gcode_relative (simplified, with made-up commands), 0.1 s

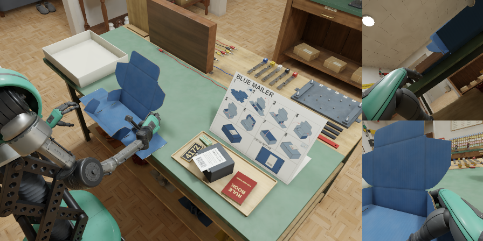R 510 -80 842, 9 76 -65, 98 5 20, 96, tips 21 -12 123, 21 102 125, 4 105 126, -13 106 121, -27 102 103. L 311 271 758, 89 2 -46, -46 0 -89, 96, tips 15 12 123, 21 -105 124, 4 -106 126, -12 -106 122, -28 -104 102. Base. Camera -26 -940 1847, 47 53 -71, 74 -67 0

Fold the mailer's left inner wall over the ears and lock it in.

T1 G91 G1 X0.0 Y0.0 Z0.0 A0.0 B0.0 C0.0 S84.6
T2 G91 G1 X2.0 Y0.3 Z-0.3
